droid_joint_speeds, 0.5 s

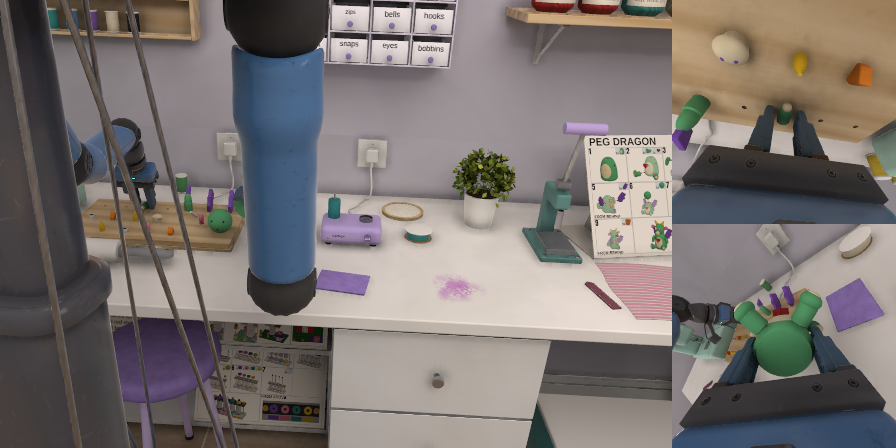R joints -14 1 96 44 -44 165, 570 22 129, 63 66 -40, 44 -73 -52, 72. L joints 15 30 60 1 -68 -3, 673 373 39, 36 7 -93, -21 98 0, 29. Torso joints 676. Base. Camera -530 -437 626, 88 21 -42, 25 -97 4

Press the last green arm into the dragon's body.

[0.00, 0.00, 0.00, 0.00, 0.00, 0.00, 0.35, 0.00, 0.00, 0.03, 0.00, -0.03, 0.00, 1.00, 0.000, 0.000, 0.000, 0.000]
